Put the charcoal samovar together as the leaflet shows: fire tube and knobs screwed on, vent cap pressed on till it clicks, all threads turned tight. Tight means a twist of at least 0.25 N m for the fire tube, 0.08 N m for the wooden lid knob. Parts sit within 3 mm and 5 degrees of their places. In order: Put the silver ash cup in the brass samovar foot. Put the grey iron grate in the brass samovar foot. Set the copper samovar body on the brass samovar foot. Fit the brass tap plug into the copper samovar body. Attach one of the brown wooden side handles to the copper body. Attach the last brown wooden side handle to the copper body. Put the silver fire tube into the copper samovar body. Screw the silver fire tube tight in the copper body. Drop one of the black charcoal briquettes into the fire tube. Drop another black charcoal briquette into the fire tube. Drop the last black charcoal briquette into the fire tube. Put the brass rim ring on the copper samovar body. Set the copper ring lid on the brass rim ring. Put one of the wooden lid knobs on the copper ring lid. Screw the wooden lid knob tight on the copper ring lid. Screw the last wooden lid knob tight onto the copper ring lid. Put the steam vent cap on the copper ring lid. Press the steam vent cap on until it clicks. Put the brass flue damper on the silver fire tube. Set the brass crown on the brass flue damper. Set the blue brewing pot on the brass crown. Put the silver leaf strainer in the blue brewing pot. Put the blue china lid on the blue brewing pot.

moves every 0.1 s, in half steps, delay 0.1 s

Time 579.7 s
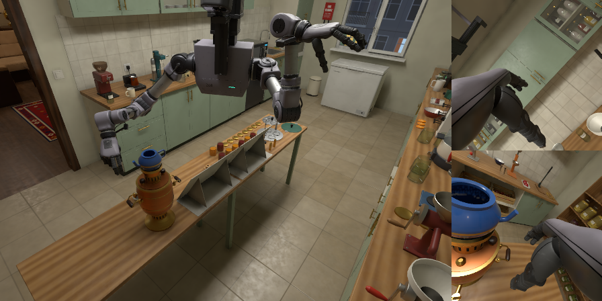C534 R378682478507600502530500405082t515498624i525595626m505595626r489540566l473538559e383646578 L584539438561569462458569558096t515512623i526395624m505394625r484394622l460398603e564601479

R472598522501500504500
R470598521501500504500
R472598522
R470596521499500504500
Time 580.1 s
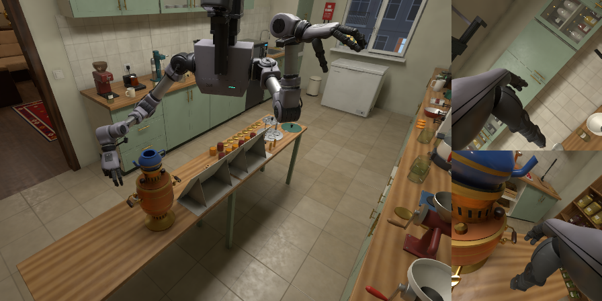C534 R371703483505600503531501405082t515498624i525595626m505595626r489540566l473538559e388650580 L584539438561569462458570558096t515512623i526395624m505394625r484394622l460398603e564601479

R470594521501500506500
R472594522
R475596526501502504500
R481590529
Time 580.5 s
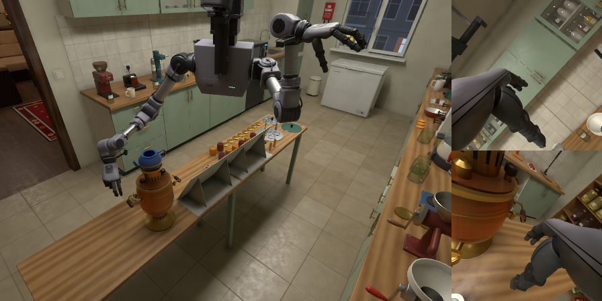C534 R365724488502600503530503405082t515498624i525595626m505595626r489540566l473538559e392654576 L584539438561569462458570558096t515512623i526395624m505394625r484394622l460398603e564601479

R491584539499504504500
R501578551497508504500
R515574567498512502500
R524568573498516502500
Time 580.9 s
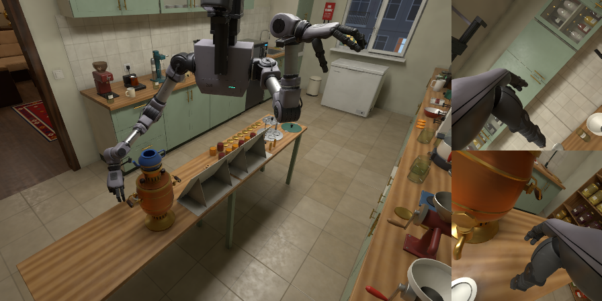C534 R365742499501600502525502403082t515498624i525595626m505595626r489540566l473538559e396657580 L584539438561569462458569558096t515512623i526395624m505394625r484394622l460398603e564601479

R527564576498516502500
R528560574498514502500
R527558570498514502500
R522548559498512500500
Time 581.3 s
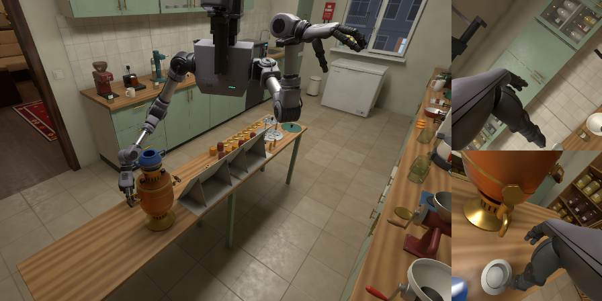C534 R371755515500600500514501401082t515498624i525595626m505595626r489540566l473538559e402659592 L584539438561569462458569558096t515512623i526395624m505394625r484394622l460398603e564601479

R515534541498508500500
R508522526500506500500
R504510511
R501502504
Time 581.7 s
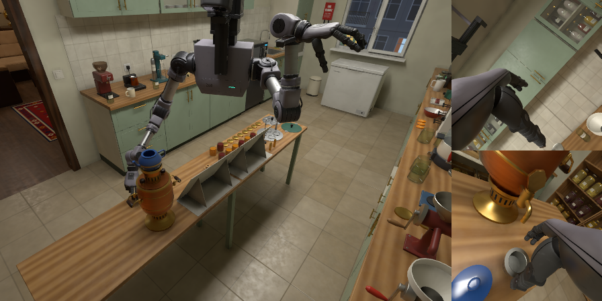C534 R373761521500600500509500400082t515498624i525595626m505595626r489540566l473538559e404660595 L584539438561569462458570558096t515512623i526395624m505394625r484394622l460398603e564601479

hold
hold
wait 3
R500506500
R500514500
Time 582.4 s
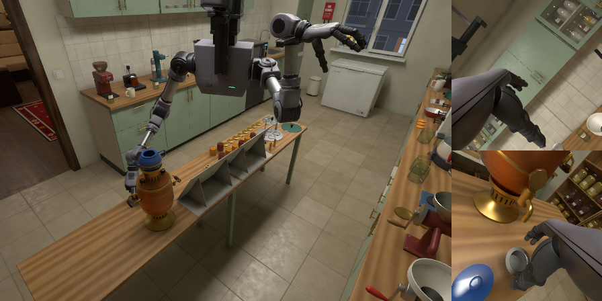C534 R373761522500600500509500400082t515498624i525595626m505595626r489540566l473538559e404660595 L584539438561569462458569558096t515512623i526395624m505394625r484394622l460398603e564601479

R500524498
R500530500
R500534498
R498534500
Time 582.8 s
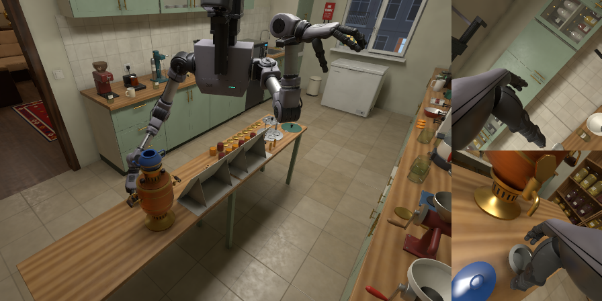C534 R373767521500600500509500400082t515498624i525595626m505595626r489540566l473538559e405661588 L584539438561569462458570558096t515512623i526395624m505394625r484394622l460398603e564601479

R498526500500500502500
R498516500t500503500m500499499
R500508500500498500500t500506500i500497499m500496499
R500502500i500497500m500495500
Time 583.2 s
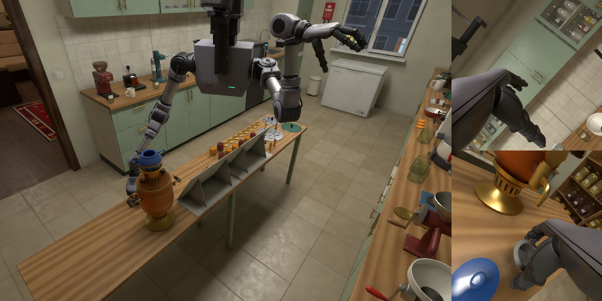C534 R373771521500600500509500400078t515501624i525594626m505594625r489540566l473538559e405661582 L584539438561569462458570558096t515512623i526395624m505394625r484394622l460398603e564601479

Rt500506500i500496500m500495500
Rt500505500i499495500m500495500
Rt500505500m500495500
Rt500505500i500496500m500495500
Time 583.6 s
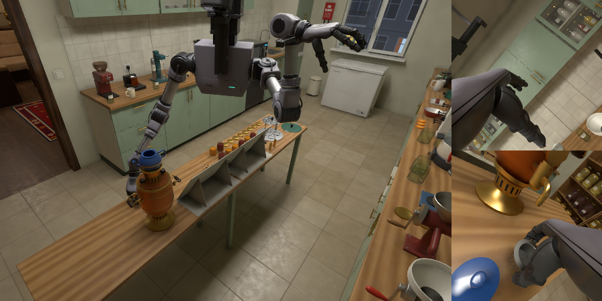C534 R373771521500600500510500400066t515507624i524588625m505587625r489540566l473538559e405661582 L584539438561569462458570558096t515512623i526395624m505394625r484394622l460398603e564601479

Rt500505500i500495500m500495500
Rt500505500i500495500m500495500
Rt500504500i500495500m500495500
Rt500504500i500495500m500495500
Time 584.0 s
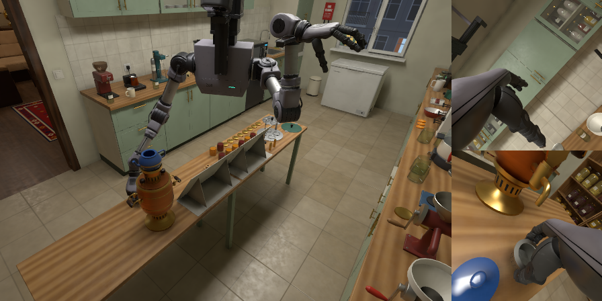C534 R373771521500600500510500400054t515513624i524583625m505581625r489540566l473538559e405661582 L584539438561569462458570558096t515512623i526395624m505394625r484394622l460398603e564601479

Rt500504500i500495500m500495500
Rt500504500i500495500m500495500
Rt500499500i500495500m500500501
Rt500503500i500499500m500499500
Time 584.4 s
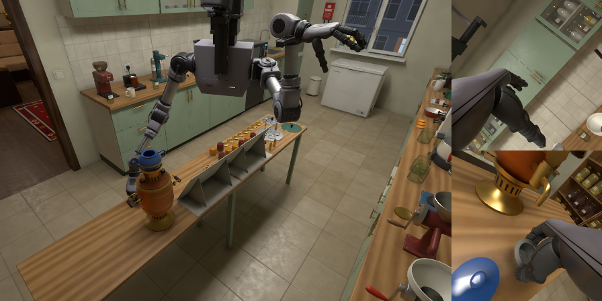C534 R373771521500600500510500400049t515514624i523578625m505577626r489540566l473538559e405661582 L584539438561569462458570558096t515512623i526395624m505394625r484394622l460398603e564601479

Rt500508499i500498500m500497499r500500498l500500498
Rt501514498i500497499m500495498r500500497
Rt501512499i500496500l500500497
Rt501511499i499493499m500494499r500500497
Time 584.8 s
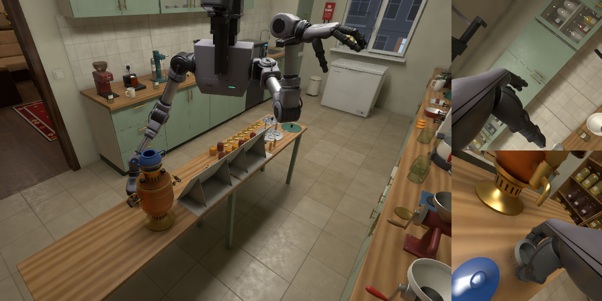C534 R373771521500600500510500400046t515517624i523579625m505577625r489540563l473538557e405661582 L584539438561569462458570558096t515512623i526395624m505394625r484394622l460398603e564601479

Rm500493499r500500497l500500498
Rl500500498
Rr500500497l500500498
R500498500
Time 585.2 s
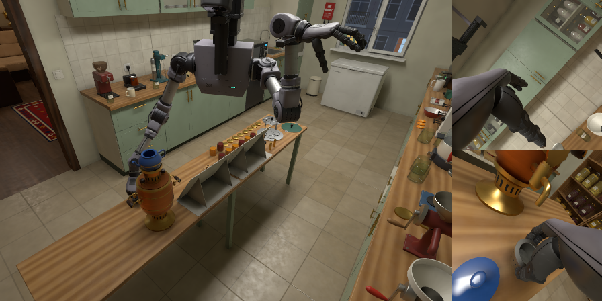C534 R373771521500600500510500400046t515516624i523578625m505577625r489540560l473538554e405661582 L584539438561569462458570558096t515512623i526395624m505394625r484394622l460398603e564601479

R500492500r500501497l500501498
R500484500
R498468498
R495452491r500501498l500501498
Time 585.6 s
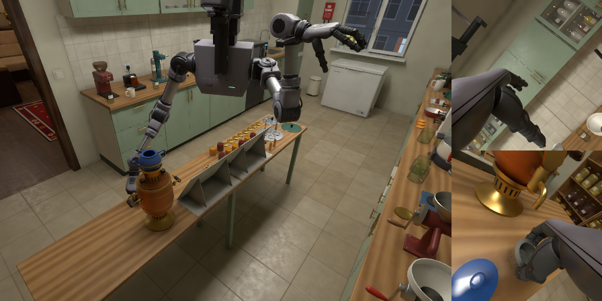C534 R373768521500600500510500400046t515516624i523578625m505577625r488541557l473539553e405661587 L584539438561569462458570558096t515512623i526395624m505394625r484394622l460398603e564601479

R491434482
R487424469
R481418458500498500500
R478414452500496500500
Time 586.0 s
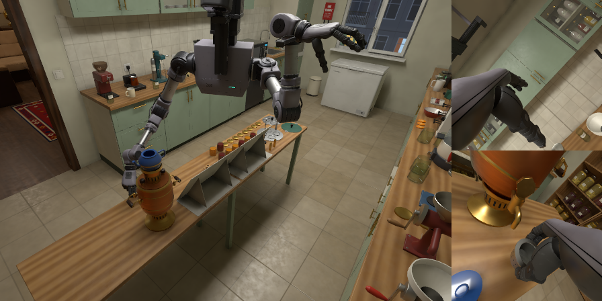C534 R370752515499600500510500401046t515516624i523578625m505577625r488542556l472539551e401658596 L584539438561569462458569558096t515512623i526395624m505394625r484394622l460398603e564601479

R476412451
R476410449500498500500
R477410447
R477410447498496500500
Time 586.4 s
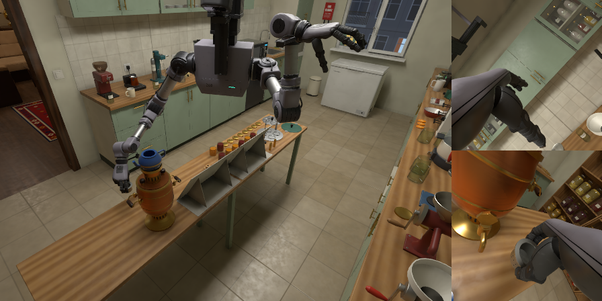C534 R365732504499600500512500401046t515516624i523578625m505577625r488542556l472539551e393653595 L584539438561569462458570558096t515512623i526395624m505394625r484394622l460398603e564601479

R478414452
R480410452500496498500
R489408458500494498500
R500408465500492500500
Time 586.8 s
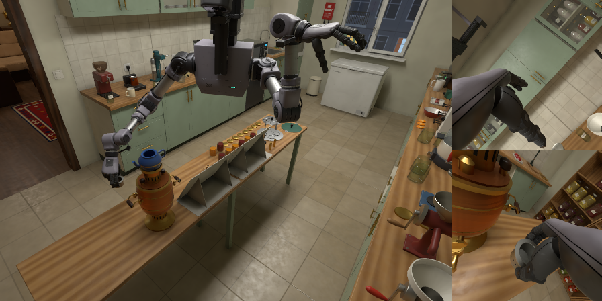C534 R361712493500600499516499401046t515516624i523578625m505577625r488542556l472539551e385647591 L584539438561569462458570558096t515512623i526395624m505394625r484394622l460398603e564601479

R512408478500490500500
R523404482500486500500
R530404489500484500500
R536402492500484498500
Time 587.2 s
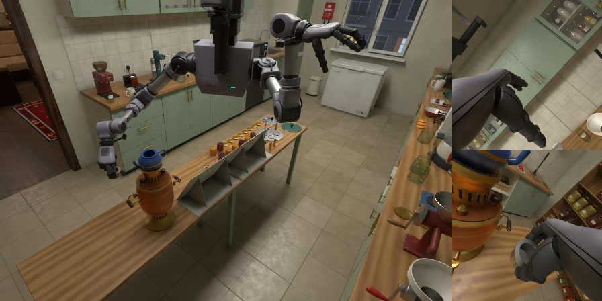C534 R365691489499600499525500403046t515516624i523578625m505577625r488542556l472539551e376638592 L584539438561569462458570558096t515512623i526395624m505394625r484394622l460398603e564601479

R536402492500484498500
R538402492500484498500
R544404493500480498500
R550410494500478498500
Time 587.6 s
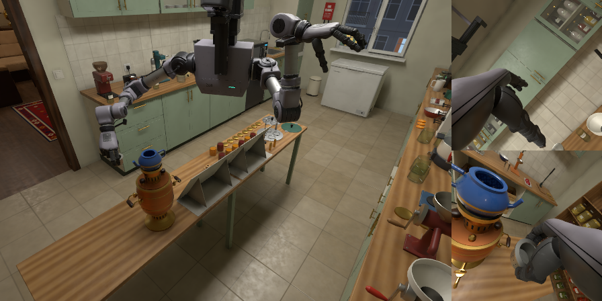C534 R374670488499600500537500407046t515516624i523578625m505577625r488542556l472539551e367623591 L584539438561569462458569558096t515512623i526395624m505394625r484394622l460398603e564601479

R558412496500474498500
R563418497500470500500
R570428496500470500500
R574440495500472498500
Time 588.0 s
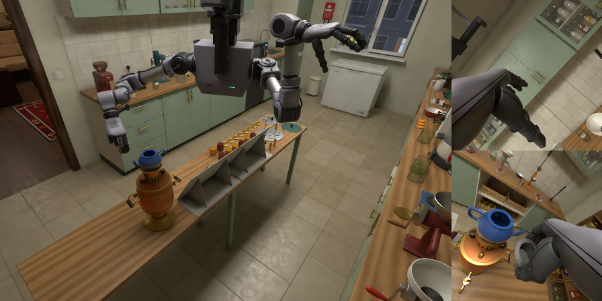C534 R386654487499600499554500416046t515516624i523578625m505577625r488542556l472539551e364618588 L584539438561569462458570558096t515512623i526395624m505394625r484394622l460398603e564601479

R579464491500478498500
R583488490500482498500
R585510490500488498500
R573522490500492500500
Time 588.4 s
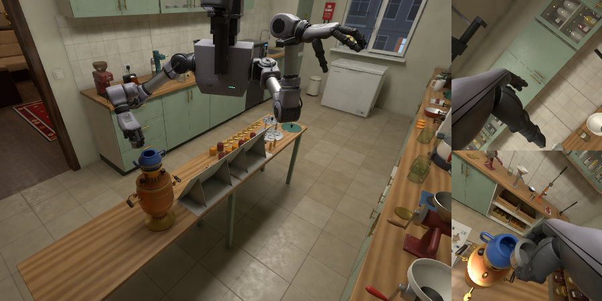C534 R403648486500600499566499425046t515516624i523578625m505577625r488542556l472539551e373634576 L584539438561569462458570558096t515512623i526395624m505394625r484394622l460398603e564601479

R552520493
R534512494
R515506496502498500500
hold
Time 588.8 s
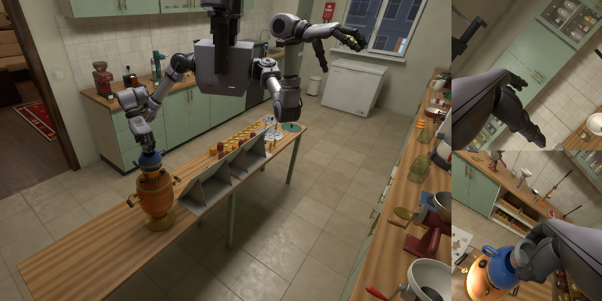C534 R414652484500600500568500427046t515516624i523578625m505577625r488542556l472539551e391651566 L584539438561569462458570558096t515512623i526395624m505394625r484394622l460398603e564601479

R500500500
hold
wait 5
R500502500498500500500
R498506502
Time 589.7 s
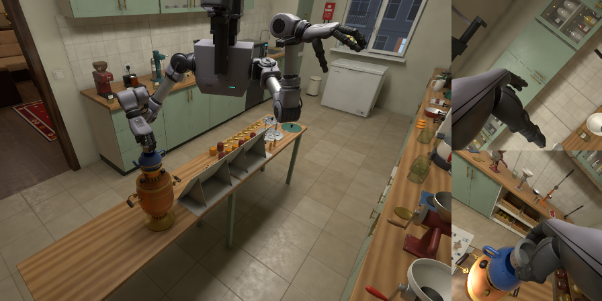C534 R414652484500600500569500427046t515516624i523578625m505577625r488542556l472539551e391651566 L584539438561569462458570558096t515512623i526395624m505394625r484394622l460398603e564601479

R497510504496500499500
R497512504
R497512504496500499500
R498510502
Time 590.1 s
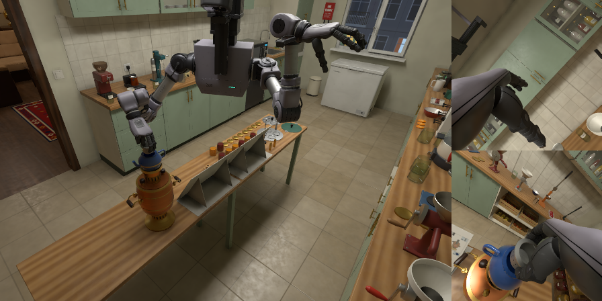C534 R413654485500600497569498427046t515516624i523578625m505577625r488542556l472539551e390651570 L584539438561569462458569558096t515512623i526395624m505394625r484394622l460398603e564601479

R500510502
R500510500
R500510500
R500510500
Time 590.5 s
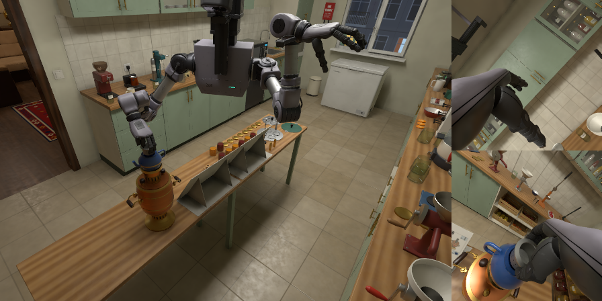C534 R413656485500600496569497427046t515516624i523578625m505577625r488542556l472539551e390651571 L584539438561569462458570558096t515512623i526395624m505394625r484394622l460398603e564601479

R500510500
R500510500
R500510502
R500496500
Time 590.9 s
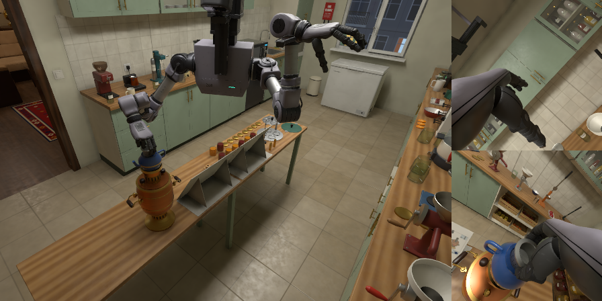C534 R413658485500600496569497427046t515517624i523578625m505577625r488542556l472539551e391652572 L584539438561569462458570558096t515512623i526395624m505394625r484394622l460398603e564601479

hold
hold
hold
hold
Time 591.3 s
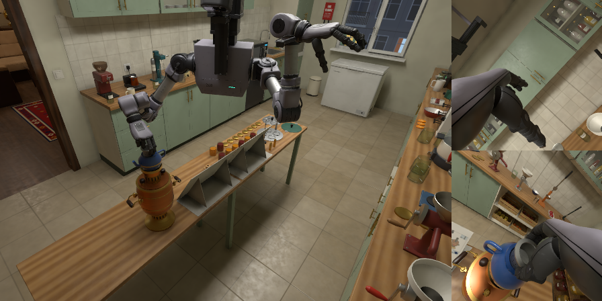C534 R413658485500600496568497427046t515516624i523578625m505577625r488542556l472539551e391652572 L584539438561569462458570558096t515512623i526395624m505394625r484394622l460398603e564601479

hold
R500502502
R500506502
R500508500
R500508500
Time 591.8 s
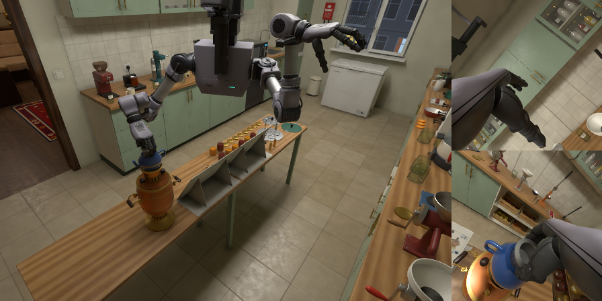C534 R413659485500600496569497427046t515517624i523578625m505577625r488542556l472539551e391652572 L584539438561569462458570558096t515512623i526395624m505394625r484394622l460398603e564601479

R500506500
R500500500
hold
hold
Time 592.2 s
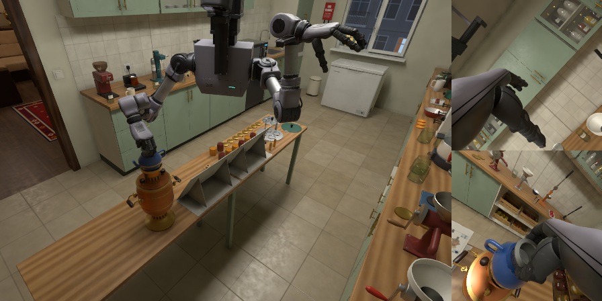C534 R413659485500600497569497427046t515516624i523578625m505576625r488542556l472539551e391652572 L584539438561569462458570558096t515512623i526395624m505394625r484394622l460398603e564601479

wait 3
Rt501506499i500497500m500497499
Rt500501500i500499500m500499500
Rt500499500i500501500m500501500
hold
Rt500499500i500501500m500501500
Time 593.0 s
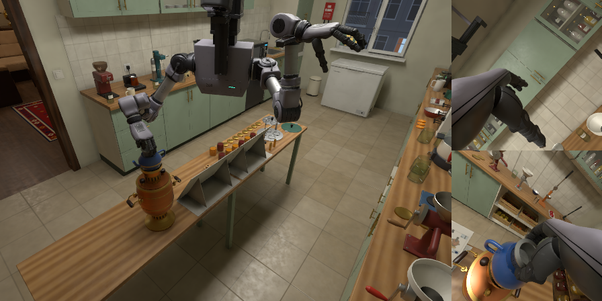C534 R413659485500600497569497427049t515515624i523579625m505578626r488542556l472539551e391652572 L584539438561569462458570558096t515512623i526395624m505394625r484394622l460398603e564601479

Rt500499500i500501500m500501500
Rt500495500i500505500m500505500
Rt500492500i501508500m500509500r500499504l500499504
Rt500490500i501510500m500511500r500498506
Rt500492500i501508500m500509500r500498507l500499505
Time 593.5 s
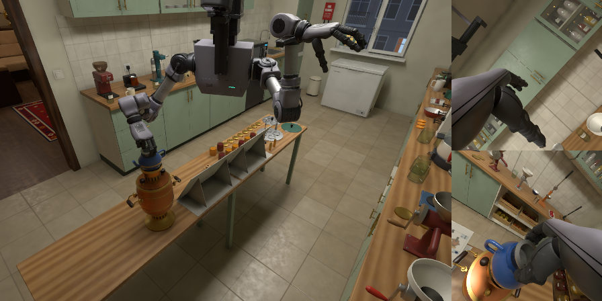C534 R413659485500600497569497427062t515509624i524586625m505585626r488541558l473539553e391652572 L584539438561569462458570558096t515512623i526395624m505394625r484394622l460398603e564601479

Rr500499506l500499505
Ri500501500r500500504
R500498500r500500503l500500503
R500492500
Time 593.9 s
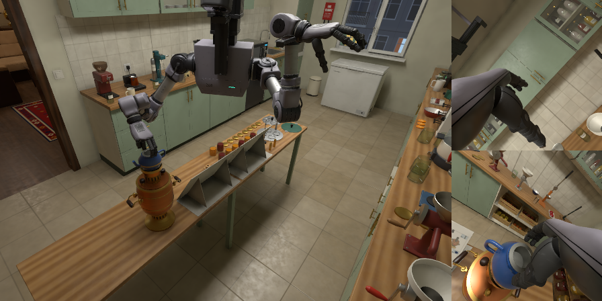C534 R413659485500600497569497427074t515502624i525592625m505591626r489540565l473537558e391652572 L584539438561569462458570558096t515512623i526395624m505394625r484394622l460398603e564601479

R500486500
R498474500
R492464499500502502500t500503500i500497500m500498500
R476464496499506504500t500506500i499494500m500495500
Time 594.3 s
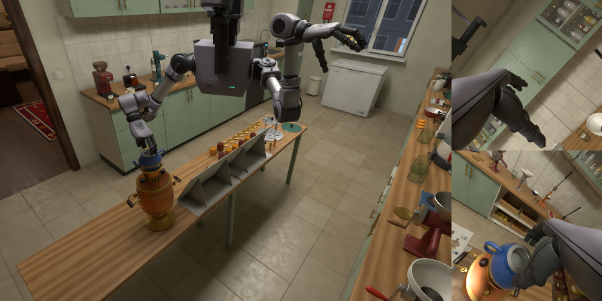C534 R413655485500600496568497427074t515502624i525591625m505591626r489540566l473538559e388650571 L584539438561569462458570558096t515512623i526395624m505394625r484394622l460398603e564601479

R459470493499510506500t500509500i499491500m500492500
R435486491499514508500t500511500i499490500m500490500
R417500488496516511500t500512500i499489500m500489500
R410510491496518511500t500511500i499489500m500489500
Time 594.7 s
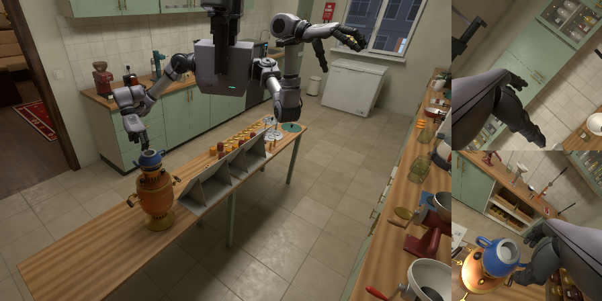C534 R401650483495600496562500422054t515513624i524581625m505582626r489540566l473538559e378640574 L584539438561569462458569558096t515512623i526395624m505394625r484394622l460398603e564601479

R412520495496520511500t500501500i500499500m500499499
R426534505497516508500t500505500i500497500m500497499r500501498l500500499
R446550519499512504500t500499500i500498500m500497500r500501500l500499500
R464570534502510500500t500504500
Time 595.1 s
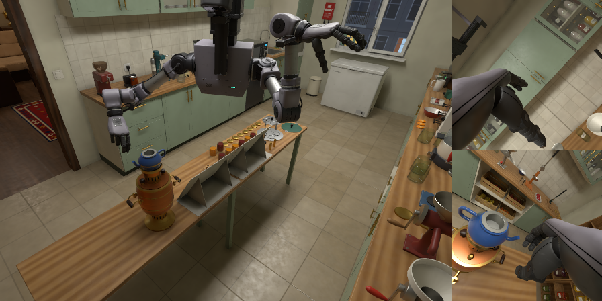C534 R384655483487599495552502414041t515519624i523575625m505576625r489540565l473538559e369629584 L584539438561569462458569558096t515512623i526395624m505394625r484394622l460398603e564601479

R478582545500508498500t500501500i500499500m500500501r500500501l500500501
R485586550501508496500t500507499i500497499m500499499r500500499l500501499
R487590553503508494500t500501500i500499500m500499500r500499500l500501500
R489590553503506492500t500503500i500498500m500497499
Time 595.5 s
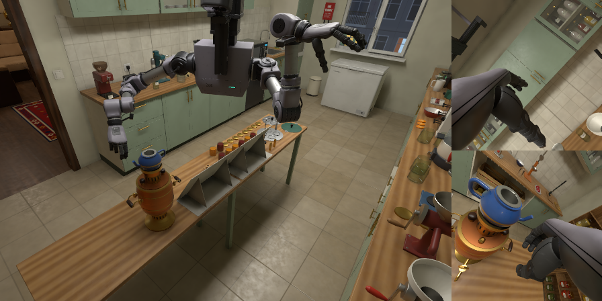C534 R379673493489599497546503411033t515523624i523571625m505573625r489541565l473538559e365619597 L584539438561569462458569558096t515512623i526395624m505394625r484394622l460398603e564601479

R487588553503506494500t500498501i500501501m500499501
R485590552503506494500
R489588551503506492500i500501500
R489588553503506494500
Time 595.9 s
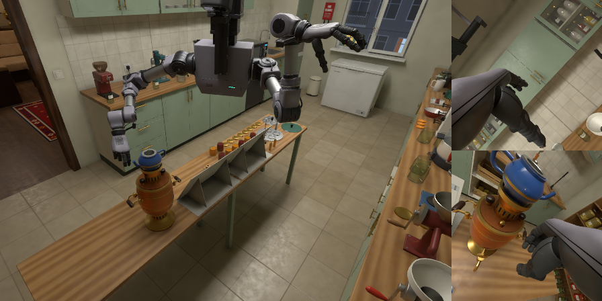C534 R376693505494600500542503409034t515522625i523571626m505572626r489540566l473538559e369622605 L584539438561569462458569558096t515512623i526395624m505394625r484394622l460398603e564601479

R487588553503506494500
R487588553503508494500m500500499
R487588551503508494500
R487590553505506495500
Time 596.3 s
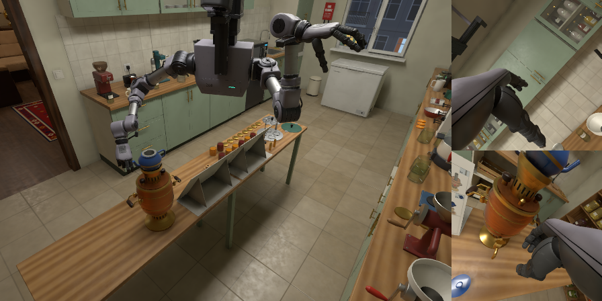C534 R373712516498600502537503407034t515522625i523571625m505571625r489540566l473538559e377631610 L584539438561569462458569558096t515512623i526395624m505394625r484394622l460398603e564601479

R487588553503506494500
R487586551503506494500
R490586549503506496500
R502588545502504498500
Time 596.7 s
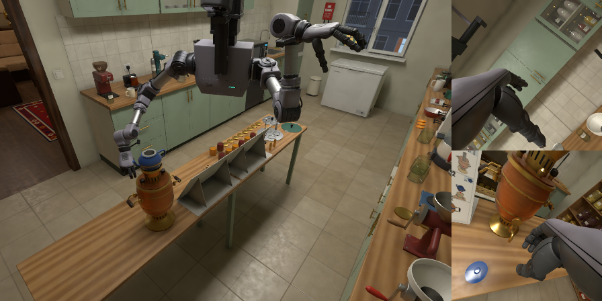C534 R370732528503600505533504406035t515522625i523571625m505571625r489540566l473538559e385641611 L584539438561569462458569558096t515512623i526395624m505394625r484394622l460398603e564601479

R515586541500502500500
R533580532498500502500
R546578526495498503500
R552568519495496505500
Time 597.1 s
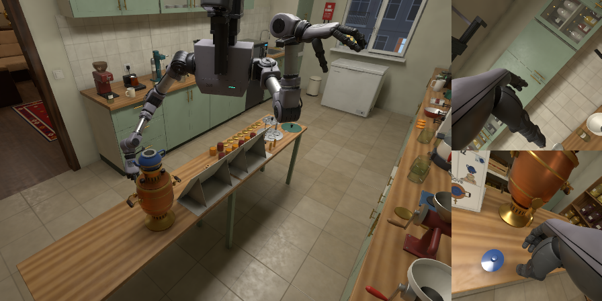C534 R375750536503600504532503405035t515522625i523571625m505571625r489540566l473538559e396651610 L584539438561569462458570558096t515512623i526395624m505394625r484394622l460398603e564601479

R546560514495496505500
R535542510495498505500
R521524506
R510512504
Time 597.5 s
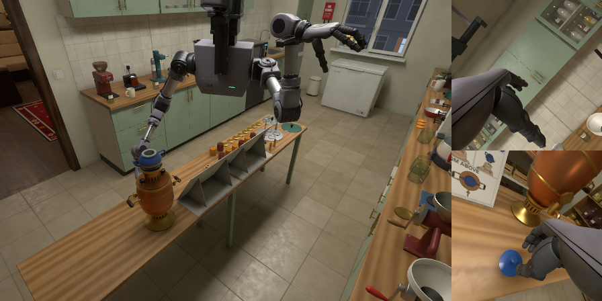C534 R384762539500600500534500406035t515522625i523571625m505571625r489540566l473538559e404656609 L584539438561569462458570558096t515512623i526395624m505394625r484394622l460398603e564601479

R502504500
hold
hold
hold
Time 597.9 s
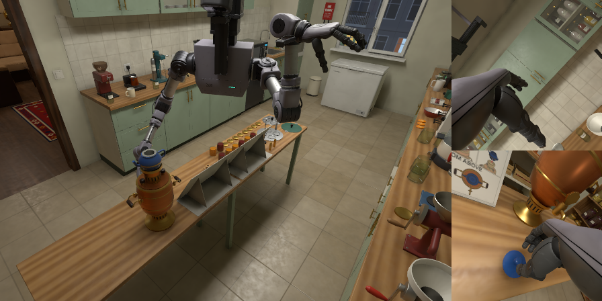C534 R385763539500600500534500406035t515522625i523571625m505571625r489540566l473538559e405656608 L584539438561569462458570558096t515512623i526395624m505394625r484394622l460398603e564601479

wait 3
R498504500
R498510500500498500500
R500516500
R498524500
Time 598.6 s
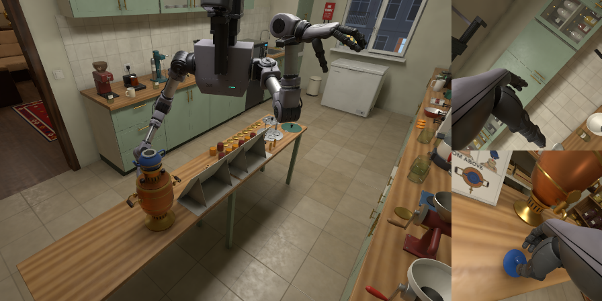C534 R385764539500600500535500406035t515522625i523571625m505571625r489540566l473538559e405657607 L584539438561569462458570558096t515512623i526395624m505394625r484394622l460398603e564601479

R498526500
R498524498
R500518500
R500512500t500503499i500499500m500499500
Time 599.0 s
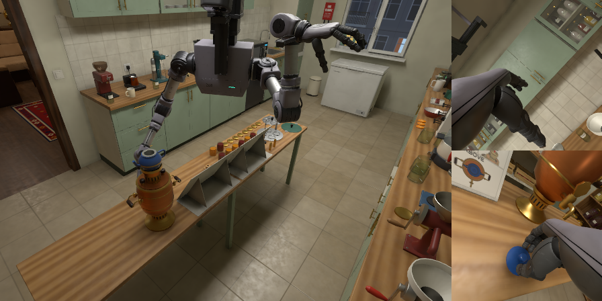C534 R384770539500600500535500406035t515522625i523571625m505571625r489540566l473538559e406659601 L584539438561569462458570558096t515512623i526395624m505394625r484394622l460398603e564601479

R500506502t500507499i500495500m500496500
R498502500500498500500t500506500
Ri500495500m500496500
R500500500500500500500t500503500i500495500m500496500
